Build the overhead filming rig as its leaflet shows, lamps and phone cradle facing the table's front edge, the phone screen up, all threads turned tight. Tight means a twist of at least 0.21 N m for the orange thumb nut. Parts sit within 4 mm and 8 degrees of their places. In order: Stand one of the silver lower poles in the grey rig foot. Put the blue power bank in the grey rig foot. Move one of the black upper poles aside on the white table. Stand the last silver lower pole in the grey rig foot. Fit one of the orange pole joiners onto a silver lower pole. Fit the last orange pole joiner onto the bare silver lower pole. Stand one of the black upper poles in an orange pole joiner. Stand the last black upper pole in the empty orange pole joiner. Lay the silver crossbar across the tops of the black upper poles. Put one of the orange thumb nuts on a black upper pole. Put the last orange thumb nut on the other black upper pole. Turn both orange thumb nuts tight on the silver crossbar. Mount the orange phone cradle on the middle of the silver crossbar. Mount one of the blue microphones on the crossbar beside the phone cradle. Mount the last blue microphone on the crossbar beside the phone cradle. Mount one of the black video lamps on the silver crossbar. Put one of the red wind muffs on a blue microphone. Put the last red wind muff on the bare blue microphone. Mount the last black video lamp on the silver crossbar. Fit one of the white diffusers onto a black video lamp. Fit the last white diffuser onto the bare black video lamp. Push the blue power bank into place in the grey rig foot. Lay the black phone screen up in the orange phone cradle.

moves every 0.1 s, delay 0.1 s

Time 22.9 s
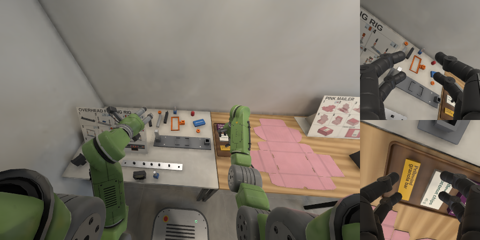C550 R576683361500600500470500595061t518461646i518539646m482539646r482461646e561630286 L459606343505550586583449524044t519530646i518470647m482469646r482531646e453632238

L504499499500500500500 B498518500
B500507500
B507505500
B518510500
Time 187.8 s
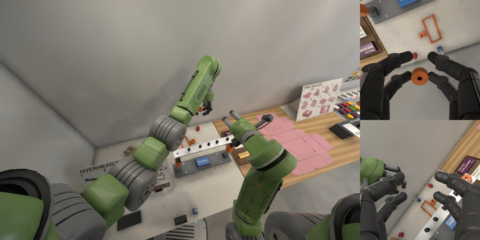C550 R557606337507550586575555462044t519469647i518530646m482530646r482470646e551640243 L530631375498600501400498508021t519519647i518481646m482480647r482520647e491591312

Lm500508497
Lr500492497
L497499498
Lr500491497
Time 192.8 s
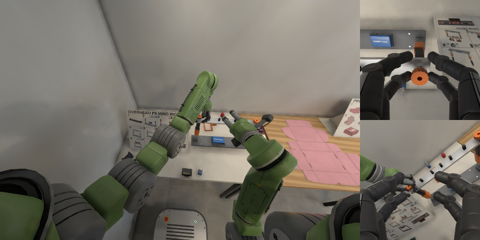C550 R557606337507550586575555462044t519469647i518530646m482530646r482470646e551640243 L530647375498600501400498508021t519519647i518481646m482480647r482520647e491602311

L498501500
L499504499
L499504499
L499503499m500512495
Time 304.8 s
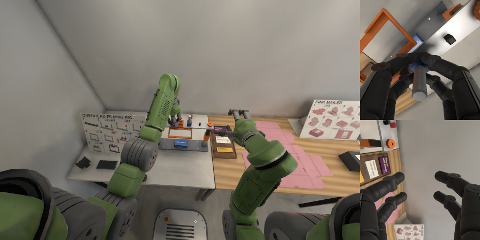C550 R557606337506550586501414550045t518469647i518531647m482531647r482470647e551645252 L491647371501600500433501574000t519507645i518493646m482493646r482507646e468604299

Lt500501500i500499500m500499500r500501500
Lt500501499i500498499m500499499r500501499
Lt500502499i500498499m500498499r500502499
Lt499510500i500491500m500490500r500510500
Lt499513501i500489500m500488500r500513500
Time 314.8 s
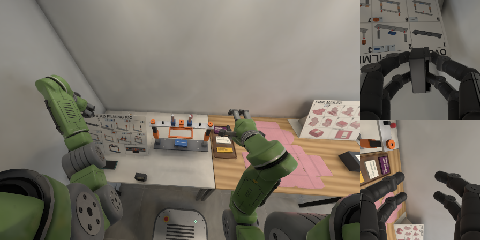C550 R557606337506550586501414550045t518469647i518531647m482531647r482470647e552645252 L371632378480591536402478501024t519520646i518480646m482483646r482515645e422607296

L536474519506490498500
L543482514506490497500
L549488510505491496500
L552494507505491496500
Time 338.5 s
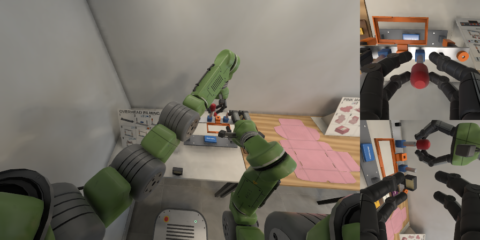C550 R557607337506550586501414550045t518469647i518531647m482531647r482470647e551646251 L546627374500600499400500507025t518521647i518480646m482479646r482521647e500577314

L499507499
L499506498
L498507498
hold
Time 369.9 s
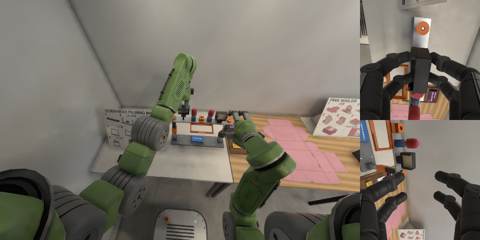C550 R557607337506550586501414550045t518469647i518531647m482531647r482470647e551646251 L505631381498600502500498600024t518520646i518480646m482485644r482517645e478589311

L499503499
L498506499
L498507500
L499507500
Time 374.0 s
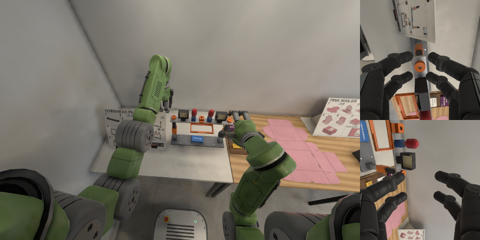C550 R557607337506550586501414550045t518469647i518531647m482531647r482470647e551646251 L477635384501600502526497596020t518519646i518482646m482481646r482518646e463592309

L469507502501509500500t500499500i500501500m500501500r500499500
L479504501501506500500t500496499i500507498m500506498r500493498
L487502500500503500500t500491497i500514495m500513495r500487495
L494501499t500500501i500501500m500500501r500500501
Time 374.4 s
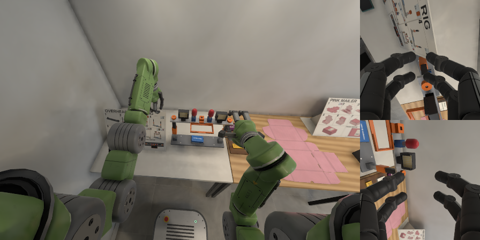C550 R557607337506550586501414550045t518469647i518531647m482531647r482470647e551646251 L466637385502600503536497593009t518514645i518489644m482488644r482510644e458593309

Lt500503502i500494503m500495503r500507503
Li500489504m500491504r500510504
hold
hold
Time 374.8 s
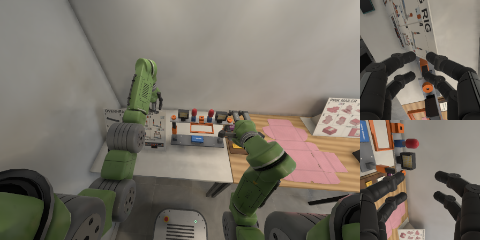C550 R557607337506550586501414550045t518469647i518531647m482531647r482470647e551646251 L466637385502600502536497593016t518516647i518485647m482484647r482515647e458593309

Lr500501500
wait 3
B502501500
B509502500
L500500499 B520505500
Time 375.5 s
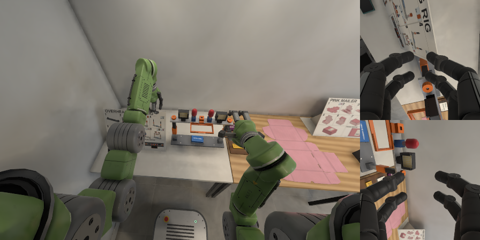C550 R557607337506550586501413550045t518469647i518531647m482531647r482470647e551646251 L466637386501600503536497593018t518517647i518483647m482483647r482517647e458593309

B530508499
B538510499
B544511499
B549513500
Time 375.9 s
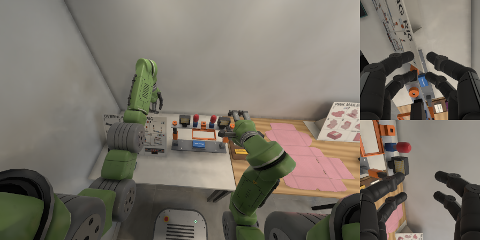C550 R557607338506550586501413550045t518469647i518531647m482531647r482470647e551646252 L466637386501600503536497593018t518517647i518483647m482483647r482517647e458593310

B550513500
B548513499
B544512499
B539510499
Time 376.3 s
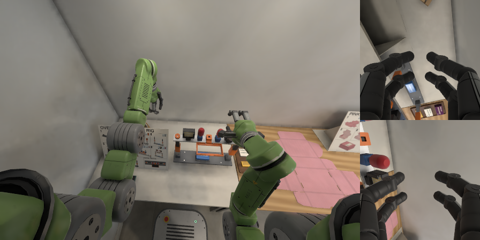C551 R557608337506550586501414550045t518469647i518531647m482531647r482470647e551646249 L466637385502600502536497593018t518517647i518483647m482483647r482517647e458593307

B532508500
B523506500
B513503500
hold
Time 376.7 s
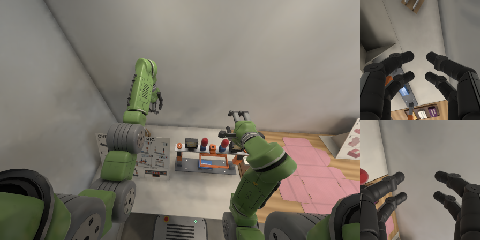C551 R557608336506550586501414550045t518469647i518531647m482531647r482470647e552646248 L466638384502600502536497593018t518517647i518483647m482483647r482517647e458593306

hold
hold
hold
hold
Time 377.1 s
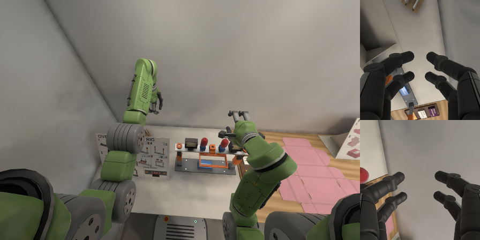C550 R557607337506550586501413550045t518469647i518531647m482531647r482470647e551646252 L466637386501600503536497593018t518517647i518483647m482483647r482517647e458593310

hold
hold
hold
hold
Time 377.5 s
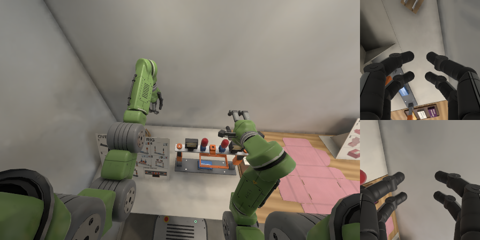C551 R557608337506550586501414550045t518469647i518531647m482531647r482470647e551646250 L466638385501600502536497593018t518517647i518483647m482483647r482517647e458593308

hold
L494508498500503500500
R500500500 L486520501500506500500
L478531502501508500500
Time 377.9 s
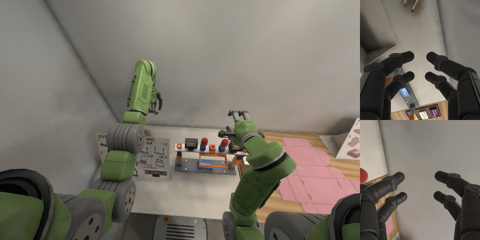C550 R557607337506550586501413550045t518469647i518531647m482531647r482470647e551646251 L463641386501600502540497592018t518517647i518483647m482483647r482517647e456595309

L473537502501510499500
L472540501501511499500
L472539501501511500500
L472539501502511500500
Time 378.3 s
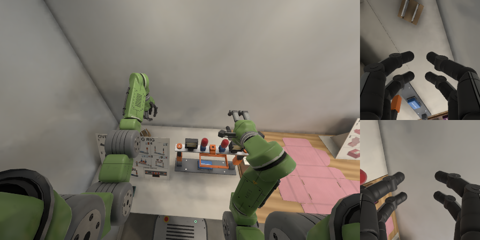C550 R557607337506550586501414550045t518469647i518531647m482531647r482470647e552646250 L452658387503600502554496584018t518517647i518483647m482483647r482517647e451604308

L472539501502512500500
L473540501501512500500
L473539502501511500500
L472539502502511500500
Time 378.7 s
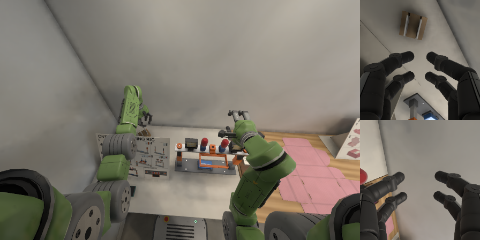C550 R557607337506550586501414550045t518469647i518531647m482531647r482470647e551646251 L440676388504600503568495574018t518517647i518483647m482483647r482517647e446610309

L472538501502511500500
L476533501502510500500
L481526501501508500500
L487518500501505500500
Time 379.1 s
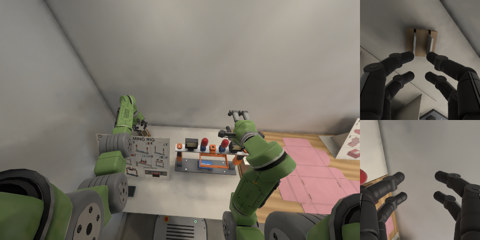C550 R557607337506550586501414550045t518469647i518531647m482531647r482470647e552646251 L431690389505600503577494564018t518517647i518483647m482483647r482517647e442612311

L492510500501503500500
L497504499
hold
hold
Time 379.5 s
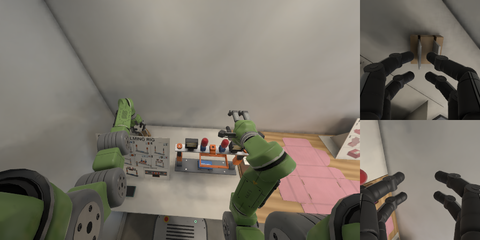C550 R557607337506550586501414550045t518469647i518531647m482531647r482470647e552646250 L427694389506600504579493561018t518517647i518483647m482483647r482517647e439612313

L501506500501501501500
L501513500
L501515500
L501513500
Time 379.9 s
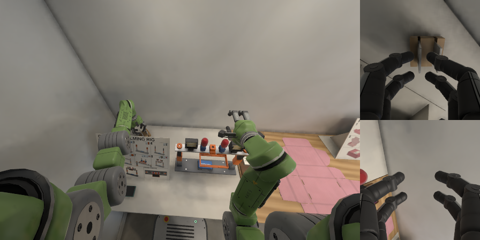C550 R557607337506550586501414550045t518469647i518531647m482531647r482470647e551646251 L428698390505600504580494560018t518517647i518483647m482483647r482517647e439613314

L501513500
L500512499
L500507498
hold
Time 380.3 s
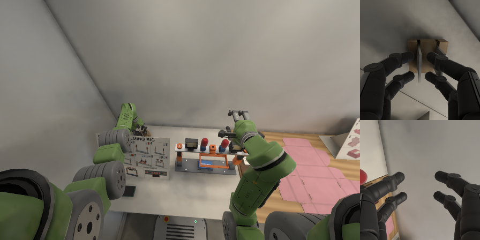C550 R557607337506550586501414550045t518469647i518531647m482531647r482470647e551646250 L428704390505600504580494560018t518517647i518483647m482483647r482517647e439613316

hold
Lt500497500i500503500m500503500r500497500
Lt500495500i500505500m500505500r500494500
Lt500495500i500505500m500506500
Lt500495500i500506500m500506500r500494500
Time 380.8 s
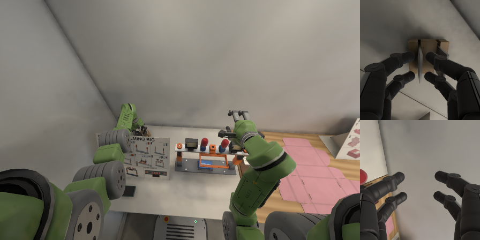C550 R557607337506550586501414550045t518469647i518531647m482531647r482470647e551646251 L428704390505600504580493560012t518514647i518486647m482486647r482513647e439613316

Lt500495500i500506500m500506500r500494500
Lt500495500i500506500m500506500r500494500
Lt500495500i500506500m500506500r500494500
Lt500495498i500507497m500508497r500492497
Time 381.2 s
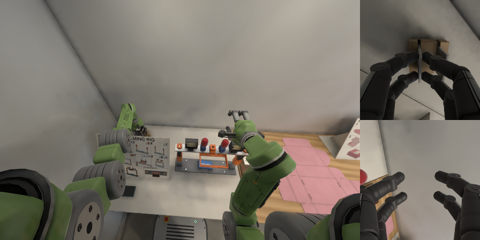C550 R557607337506550586501414550045t518469647i518531647m482531647r482470647e551646251 L428704390505600504580493560002t518509647i518491647m482491648r482509648e439613316

Lt500486492i500521488m500521488r500479488
Lt500478486i500532478m500533477r500467477
L501498499t500476485i500535476m500535475r500464475
L501491499i500534477r500465476
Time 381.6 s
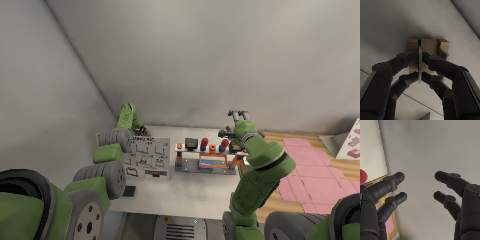C550 R557607337506550586501414550045t518469647i518531647m482531647r482470647e552646251 L428704390505600504580494560000t518507646i518493646m482493646r482507646e439613316

L501483499m500534477
L501479498
L501479498
L500480498
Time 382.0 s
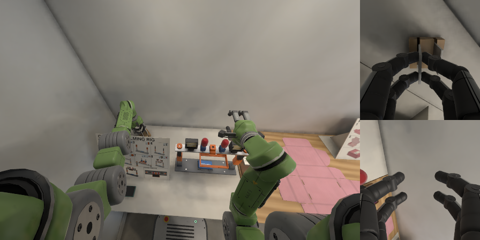C550 R557607337506550586501414550045t518469647i518531647m482531647r482470647e551646251 L428696390505600505580493560000t518507646i518493646m482493646r482507646e439613313

L500482499
L500488499
hold
hold
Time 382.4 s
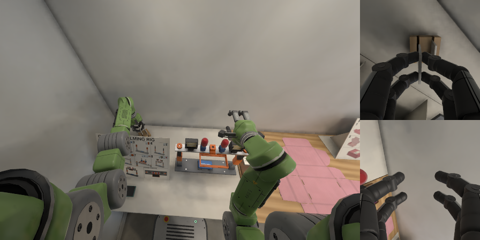C550 R557607337506550586501414550045t518469647i518531647m482531647r482470647e551646251 L428691390505600505580493560000t518507646i518493646m482493646r482507646e439612313

hold
L508489496500496500500
L516478493500492500500
L525466490500487501500
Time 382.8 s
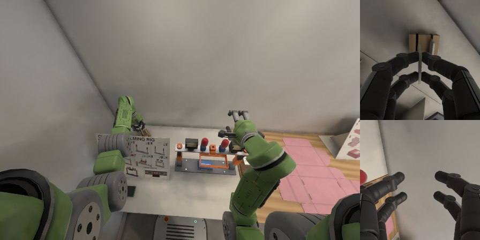C550 R557607337506550586501414550045t518469647i518531647m482531647r482470647e552646250 L430688389505600505577493563000t518507646i518493646m482493646r482507646e440612311

L531459487499484501500
L533455487499482500500
L533456488499482500500
L533456488498482500500
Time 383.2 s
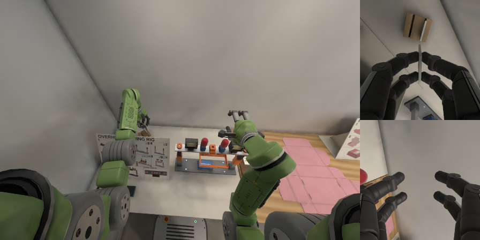C550 R557607337506550586501413550045t518469647i518531647m482531647r482470647e551646251 L444669384502600506558494582000t518507646i518493646m482493646r482507646e448612303

L533456488498482500500
L532456488499482500500
L532456487499482500500
L533455487499482499500
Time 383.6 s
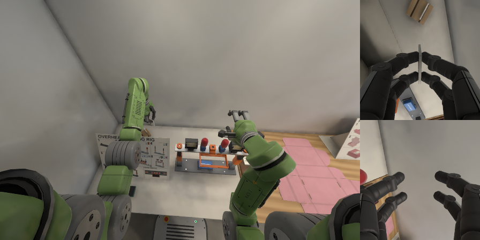C550 R557607337506550586501414550045t518469647i518531647m482531647r482470647e551646251 L458650379500600506534495594000t518507646i518493646m482493646r482507646e454606300

L533456488498482500500
L528462490498485500500
L523469492499488500500e510477500
Re500500501 L515479493499491500500e507481499
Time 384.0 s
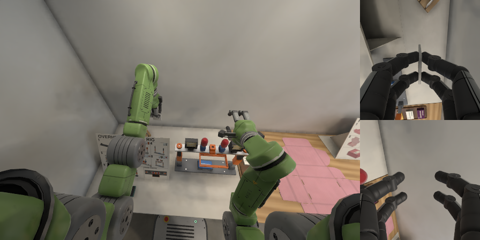C550 R557608337506550586501413550045t518469647i518531647m482531647r482470647e551646251 L469635375500600505513495599000t518507646i518493646m482493646r482507646e458599300

L509486495499495500500
L504494497
L501497499500499499500
hold
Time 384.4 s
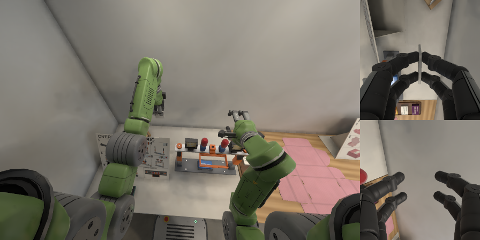C550 R557608337506550586501414550045t518469647i518531647m482531647r482470647e551646251 L472630373499600504506496600000t518507646i518493646m482493646r482507646e460594299

L499499499500500500500
hold
B499500500
B491500500
B476500500
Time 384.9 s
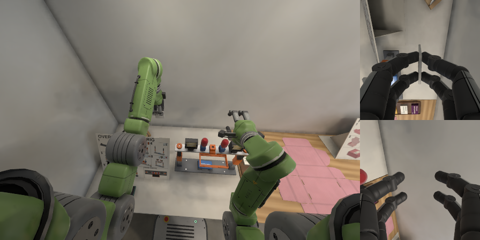C550 R557608337506550586501414550045t518469647i518531647m482531647r482470647e551646251 L472630373499600504506496600000t518507646i518493646m482493646r482507646e460594299

B461500500
B451500500
B449500500
B454500501
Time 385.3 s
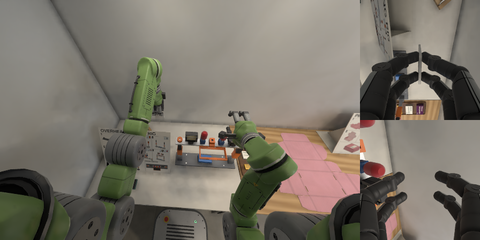C551 R557607335506550586501414550045t518469647i518531647m482531647r482470647e551646245 L472630372499600504506496600000t518507646i518493646m482493646r482507646e460594293

B466500501
B483500500
hold
hold
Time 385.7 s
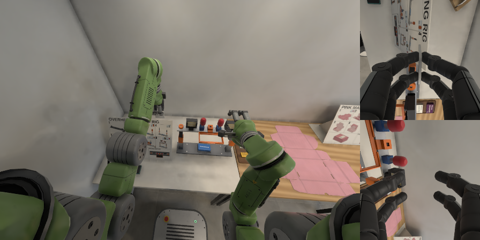C550 R557607339506549587501413549045t518469647i518531647m482531647r482470647e552646256 L472629376499600505506495600000t518507646i518493646m482493646r482507646e461594305

hold
hold
hold
hold
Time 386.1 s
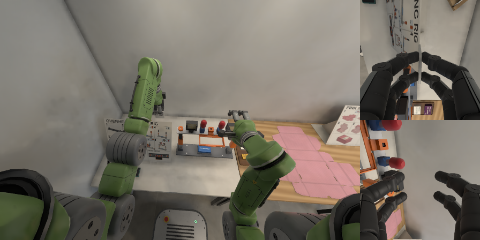C551 R557608336506551586501414551045t518469647i518531647m482531647r482470647e551646248 L472631372499600503506497600000t518507646i518493646m482493646r482507646e460594296

hold
hold
hold
L511495499
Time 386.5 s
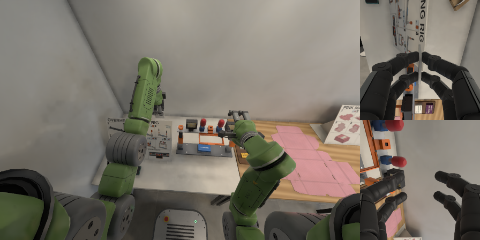C550 R557607338506550586501413550045t518469647i518531647m482531647r482470647e551646252 L472630374499600504506496600000t518507646i518493646m482493646r482507646e461594301

L523486492
R500498495 L534477486
L542473482
L547474482
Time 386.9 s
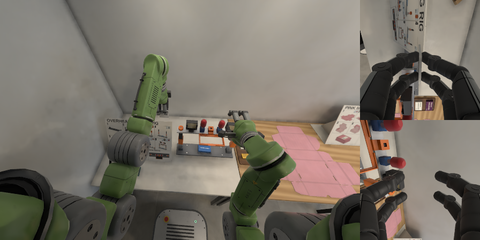C550 R557607337506550586501414550045t518469647i518531647m482531647r482470647e551646250 L483624370499600504506496600000t518507646i518493646m482493646r482507646e466588297

L547478485499500500500
L546486487
L544495487
L539503487
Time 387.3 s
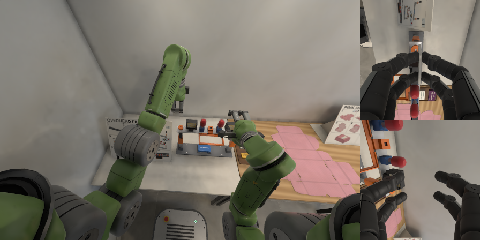C550 R557608337506550586501414550045t518469647i518531647m482531647r482470647e551646251 L503616364499600503506497600000t518507646i518493646m482493646r482507646e475583297

L532508488
L521508491
L512506495
L505503498500500499500
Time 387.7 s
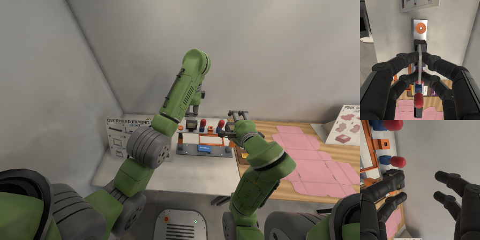C550 R557608337506550586501413550045t518469647i518531647m482531647r482470647e551646251 L516619360499600503506497600000t518507646i518493646m482493646r482507646e480586297

L500501499
hold
hold
hold
